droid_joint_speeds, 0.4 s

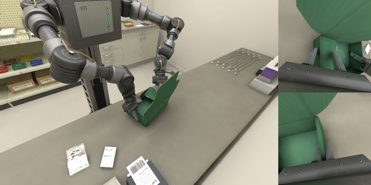R joints 77 10 -113 88 -54 -38 -24, 572 -70 32, 46 4 -89, 12 -99 1, 9. L joints 74 38 -107 106 -27 -33 -44, 562 149 78, 49 -36 -79, -11 -93 36, 48. Torso joints 869. Camera 883 -397 630, -52 54 -66, 69 72 4

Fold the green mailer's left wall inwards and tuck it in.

[0.00, -0.01, 0.00, 0.00, -0.01, 0.00, 0.00, 0.95, 0.08, -0.74, -0.07, -0.37, -1.42, -0.42, 1.33, 0.71, 0.000]
